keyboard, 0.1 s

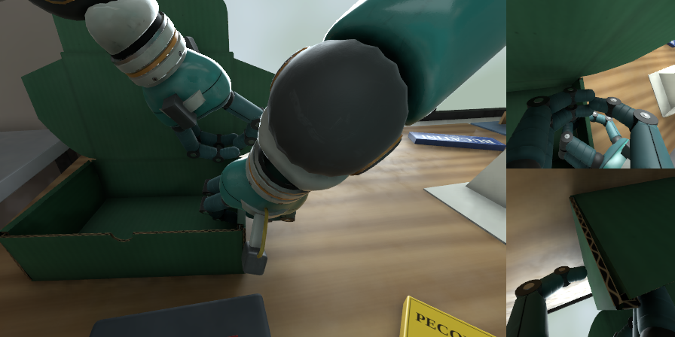R -17 220 261, -26 78 56, -96 -29 -4, 7, tips 0 -13 127, 12 10 132, -12 13 133. L -21 136 300, 43 78 46, 90 -39 -17, 0, tips 0 7 129, 12 -3 130, -12 -3 130. Base. Head -7 29. Camera 246, 0 49 87, 100 0 0

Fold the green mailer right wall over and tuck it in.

R> x7 L> d3 f8
